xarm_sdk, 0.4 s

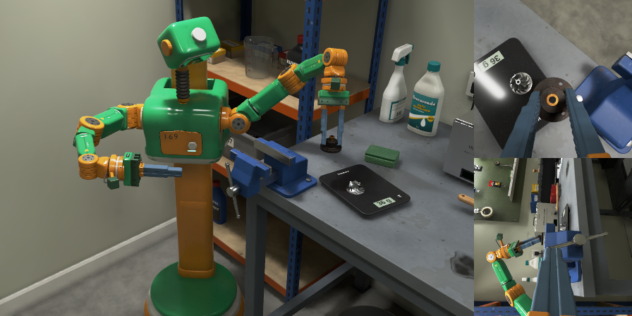R 456 48 1021, -8 99 -7, -1 -7 -100, 0. L 304 455 1050, 45 0 -89, 3 -100 1, 31. Camera 1660 280 1765, -86 -6 -50, -7 100 1
right.set_servo_cartesian([456.0, 47.8, 1021.1, -94.2, 0.8, 4.3])
right.set_gripper_position(0)
left.set_servo_cartesian([303.6, 454.6, 1049.5, 179.2, -27.0, 2.1])
left.set_gripper_position(333)

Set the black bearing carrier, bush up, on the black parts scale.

right.set_servo_cartesian([456.0, 47.9, 1021.2, -94.2, 0.8, 4.4])
left.set_servo_cartesian([287.1, 517.4, 1022.4, 179.7, -26.3, 19.5])
left.set_gripper_position(249)
